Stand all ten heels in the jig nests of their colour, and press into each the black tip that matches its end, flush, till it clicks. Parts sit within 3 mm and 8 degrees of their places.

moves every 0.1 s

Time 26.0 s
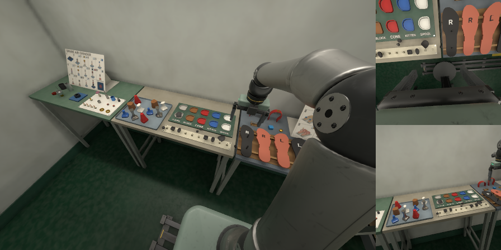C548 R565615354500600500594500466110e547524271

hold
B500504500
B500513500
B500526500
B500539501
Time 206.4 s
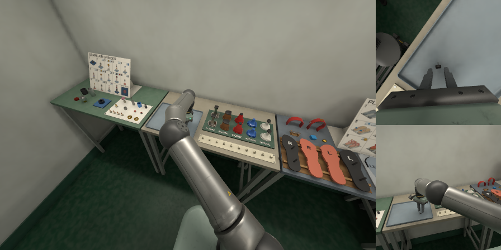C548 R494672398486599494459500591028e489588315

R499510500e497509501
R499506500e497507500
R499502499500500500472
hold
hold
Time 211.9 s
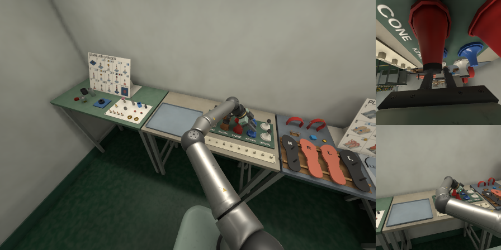C548 R605661382571565473537499593026e505617329

hold
hold
hold
R500494500502500505500
R500489500504500511500
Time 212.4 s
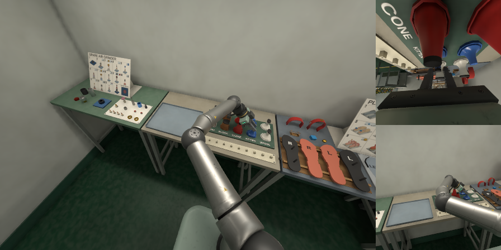C548 R605660382567569474537499593026e505614329

R499491500506500518500
R498497501508500524500e520458503
R499499501510500527500
R498498501511500528500
R497497501510500527500
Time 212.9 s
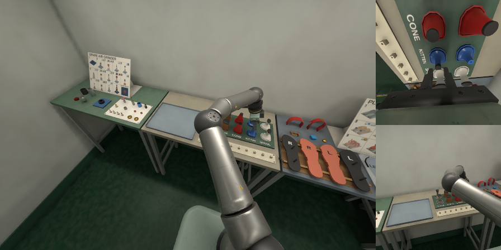C548 R604657382528595489537500593026e518590330

R497497501509500526500e538468499
R498497501508500521500
R499497501506500515474
R499498500
R500499500501500502500
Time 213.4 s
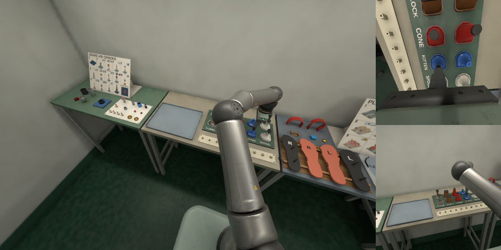C548 R603656382500600500537500593000e532579329

hold
hold
hold
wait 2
R500504500
R500507500
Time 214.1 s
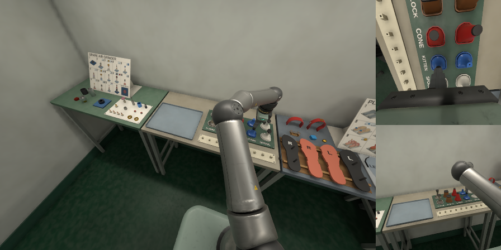C548 R603657382500600500537500593000e533579329

R500508500
R500507500
R500507500
R500507500e499507503
R500509500
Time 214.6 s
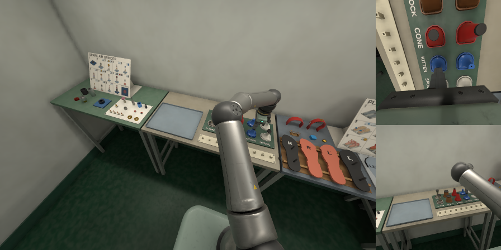C548 R603660383500600501537499593000e533581330

R500512500
R500515500
R500517500
R500501501500500500510
R500501501500500500505
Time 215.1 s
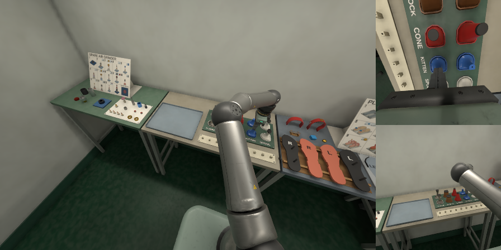C548 R603661383500600500537500593008e532581330

hold
R500501500
hold
R501500499500500500524
R504495493499500497500
R508492484497500492500
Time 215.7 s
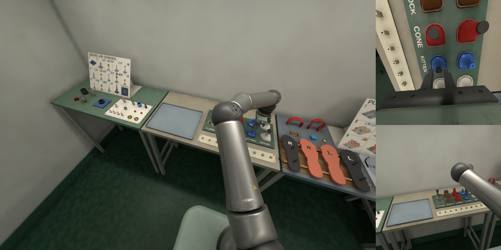C548 R604660381502600500537499593024e531580329

R515496468494499483500
R524504454491499476500e459516497
R527508447489500473500e456528498
R527509447489500472500e456537497
R526511449489499472500e458546496
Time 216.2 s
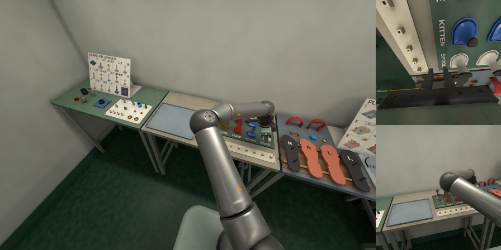C548 R616662357542589484536500593024e511590328

R524512453490499473500e466552496
R519512465492500478500
R512511477494500485500
R506507489496500492500
hold
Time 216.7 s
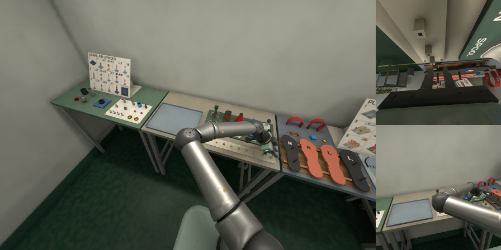C548 R624667341569567474535500594024e500611326

R500500500
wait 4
R499500500
hold
hold
hold
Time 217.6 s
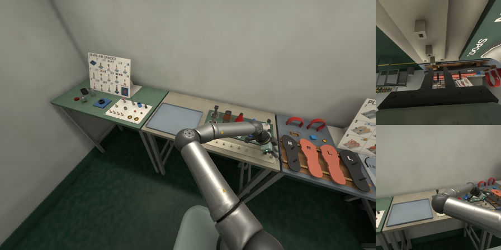C548 R624667341569567474535501594024e499611326

R507507498
R514513496501500500500
R515513495e511508506
R512511495e509509505
R510510497e508504504
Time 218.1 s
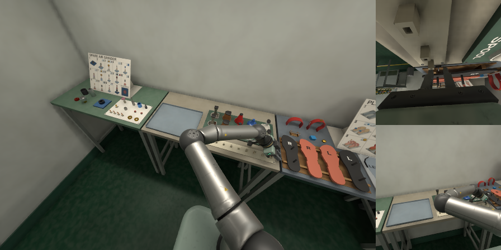C548 R629673339569567474535500594024e504615328

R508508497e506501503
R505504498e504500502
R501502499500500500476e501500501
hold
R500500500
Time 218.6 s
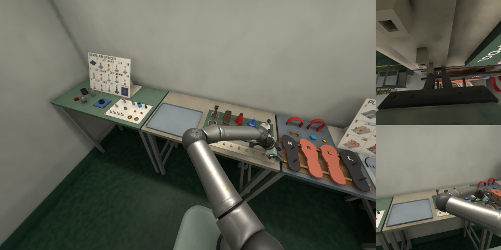C548 R632675338570567474535500594015e506614329

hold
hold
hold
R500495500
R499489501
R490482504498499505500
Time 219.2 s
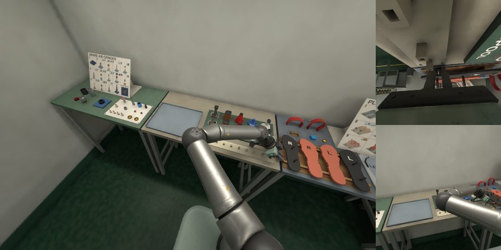C548 R631672338570567474535500594014e506613329

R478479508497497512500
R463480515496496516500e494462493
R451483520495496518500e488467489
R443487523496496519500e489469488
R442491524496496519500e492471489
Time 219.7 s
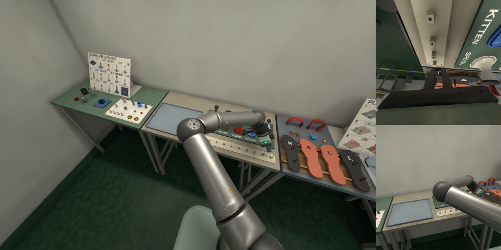C548 R610663347549583474526515595015e501594325

R442493525496496518500e495474490
R441493524496496518500e497477491
R441492524496496519500e500479492
R440493524496496519500e503482494
R441493524497495518500e504484496
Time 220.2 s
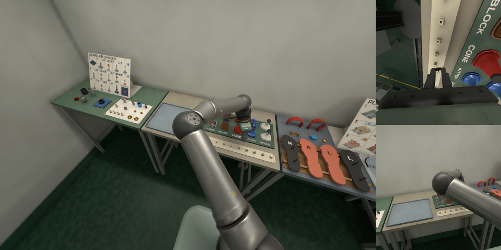C548 R578658361521593470510528595014e500582320

R441492524498495518500e505486497
R441492525498496519500e508489499
R440492525499496519500e509491501
R440492525500496519500e509493501
R440492525501496519500e509496503
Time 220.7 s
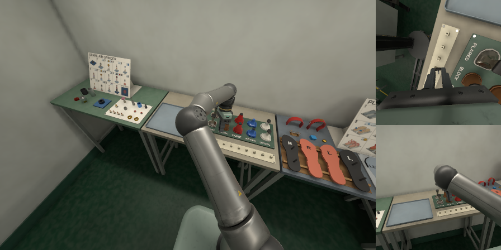C548 R545653374492595468491531595014e503576319

R441492525501496519500e510499505
R441492525501496519500e511502507
R440493525501495519500e512507509
R440495525501495520500e514512512
R442505524501495523500e516520514
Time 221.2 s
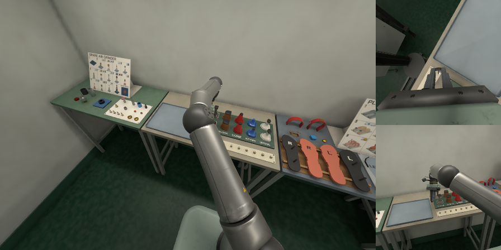C548 R513649388463587468472523593014e509578323

R445517522502495526500e517529518
R456532518503496526500
R469541512503497524500
R484538507503498518500
R493529503502499512500
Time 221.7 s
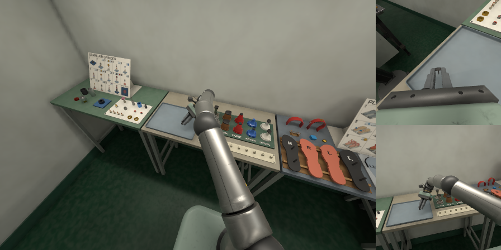C548 R492664396433566467458503591014e518596331

R498516501
R500507501
hold
R500501500500500500500
R500501500
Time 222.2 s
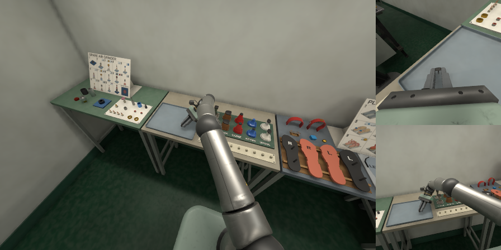C548 R492668397430563467458500591014e520599332

R500506500
R500511500
R501512500
R500510500
R500507500
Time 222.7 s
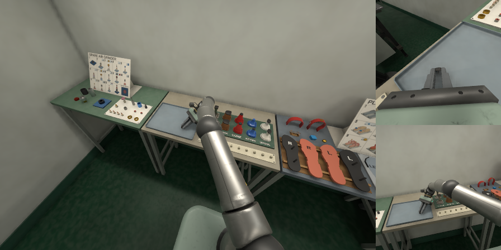C548 R492673397430563467458500591014e520602333

hold
hold
hold
R500500500500500500514
hold
hold
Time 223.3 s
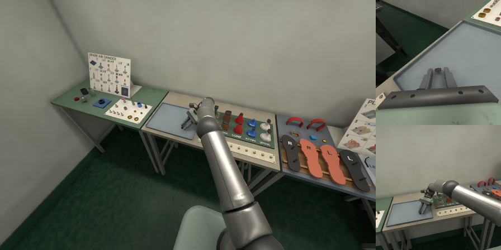C548 R492674397429563467458500591028e521603333

hold
hold
hold
hold
hold
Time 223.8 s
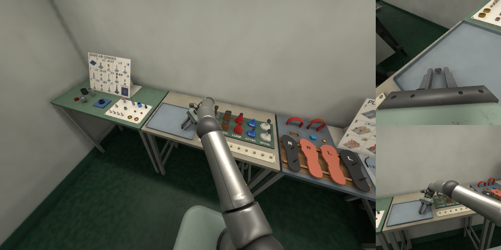C548 R492674397429563467458500591028e521603333

R508492504
R517485508
R520483509
R515486508
R508492504
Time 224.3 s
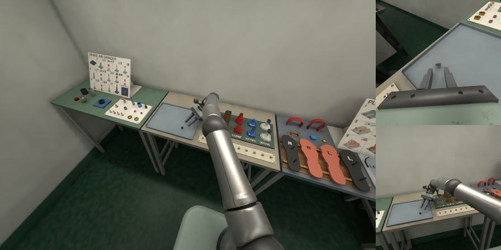C548 R499667400430563467458500591028e527602334

R503498501
hold
hold
R496501498504500493500e481489496
R492501496507500485500e463477488
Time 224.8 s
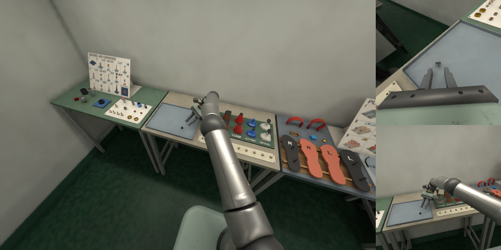C548 R499667400434569470458500591028e524600334

R487498494510499479500
R487498494513499474500
R486498493514499472500
R487497493514500471500
R488497494514500471500e444491461
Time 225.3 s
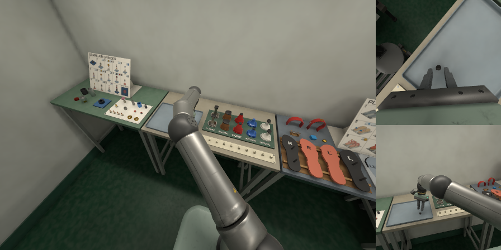C548 R492666397476597489458500591028e496585319

R487496494514499471500e446502460
R488498495513499472500e452511462
R491501496513500473500
R494503497511500478500
R495504498507499485500
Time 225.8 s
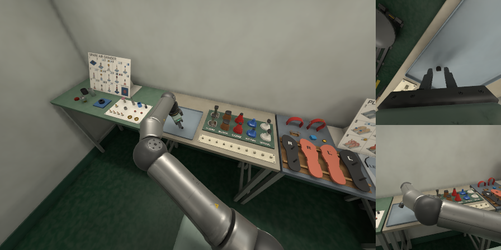C548 R487666394523597511457500590028e472591300

R498503499503500492500
hold
hold
hold
R503508502
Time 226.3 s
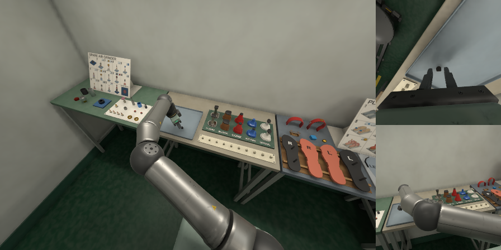C548 R487666394527596512457501590028e469593298

R506515503501500501500
R506516503
R504512502
R504511501e500507503
R503510501e499509502
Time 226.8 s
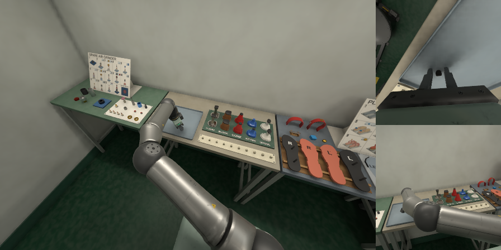C548 R489674395526596513457500590028e470596300

R501506501
R501501501500500500472
hold
R500500500
hold
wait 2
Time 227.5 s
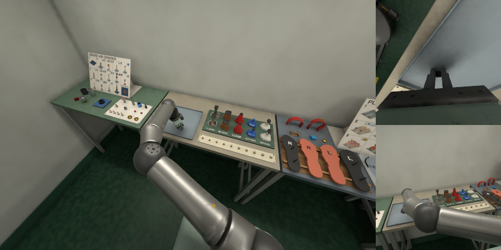C548 R490675396526596513457500590014e470598300

R500495500
R502488500500500501500
R510480500501502504500
R520474501502505507500
R532470502502507511500e515469505
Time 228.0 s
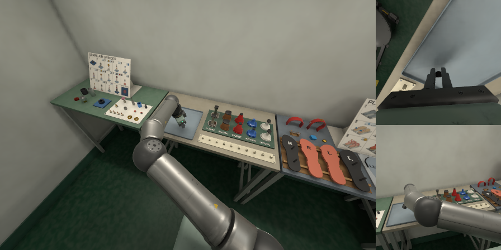C548 R494667396521597514460496592014e472590300

R543468503502509513500e522466509
R550472502501510514500e528466513
R553479502501510514500e532470516
R556486502501509513500e536475518
R557490502501509513500e539479520
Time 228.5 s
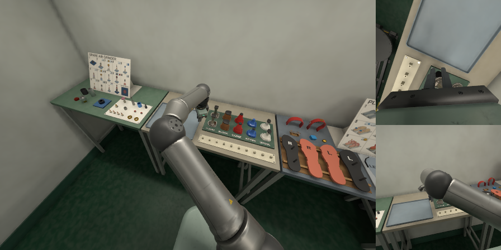C548 R522653397498599515480485597014e488573307

R557492502501509513500e541484521
R558494502501509513500e544489522
R558495501500509513500e547493522
R558494501499509514500e551497522
R558494501499509514500e553502521
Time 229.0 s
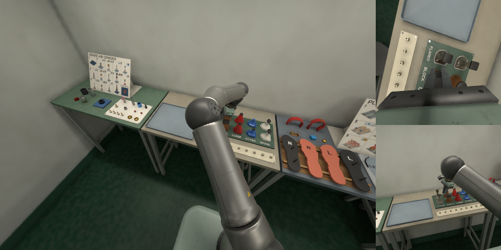C548 R554650397476595518502482598014e513568319

R558494502498508513500e556505520
R558494502498508513500e559509518
R558496503498509514500e561514515
R558499504498509514500e565521513
R557504507497508514500e569528509
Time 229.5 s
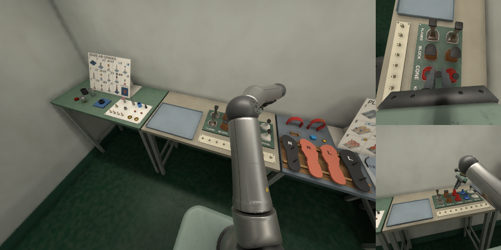C548 R586647398455587520522488597014e547574328

R554510511497508514500e573538506
R549516514497508514500
R536518513498507511500
R522515510499505507500
R509508506500502504500
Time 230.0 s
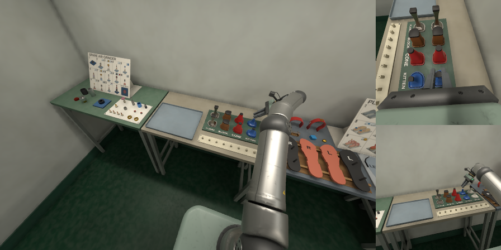C548 R608655404440577523535500594014e581596327

R503503503500501501500
hold
R499500500
hold
R500501500
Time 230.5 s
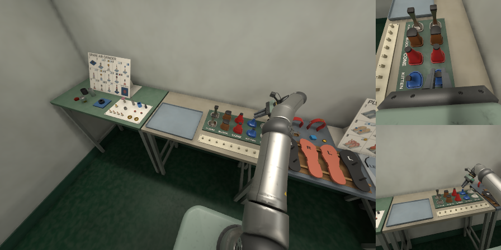C548 R609656404439576523536500593014e583598326

R500505500499500500500
R501510499498501500500
R501511499
R500508500
R500505500
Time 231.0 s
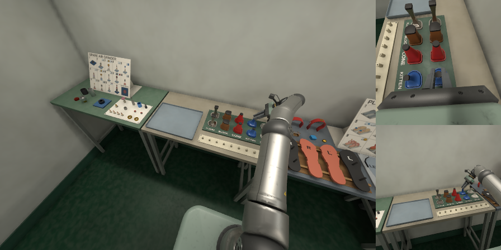C548 R610659404439576523536501593014e583600327

R500504500499500499500
R500504500
hold
R500503500
R500505500
R500508500
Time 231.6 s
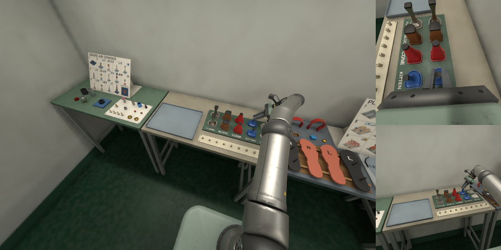C548 R610660404440577522536502593014e583600327

hold
hold
R500507500499500500512
hold
hold
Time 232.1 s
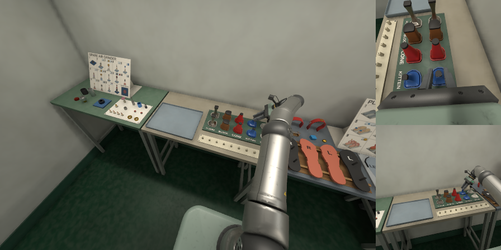C548 R610662404439577522536502593026e584602326

hold
hold
hold
hold
R500494500498500494500
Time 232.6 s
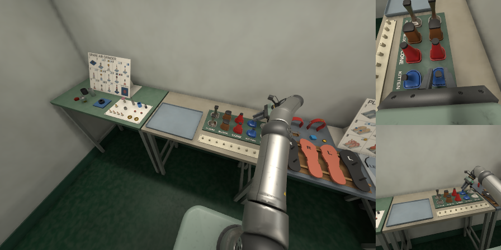C548 R610661404440577521536502593026e584602326

R501489500496500488500
R500490500494500480500
R502497499491500474500e456485512
R502497499489500471500
R503497499489500471500
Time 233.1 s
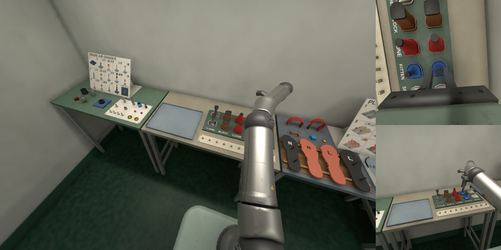C548 R611658404479597507537501593026e565593331

R503496499492500476500
R501497500494500483474
R501499500497500491500
hold
hold
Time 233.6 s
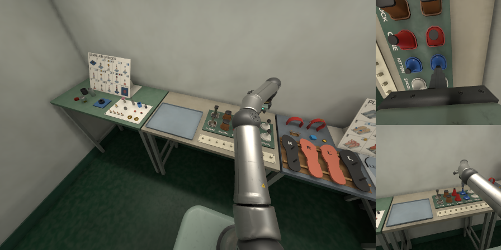C548 R611656404500600500537500593000e554593333

R500500500
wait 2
R500503500
R500506500
R500508500
R500507500
R500507500
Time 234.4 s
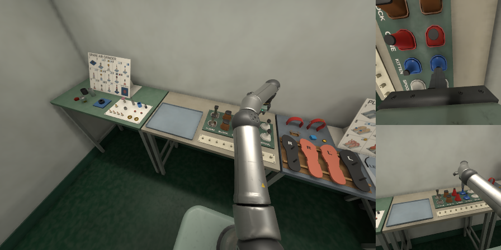C548 R611659403500600500537500593000e554594334

R500507500
R500509500
R499512500
R499515500
R499517500
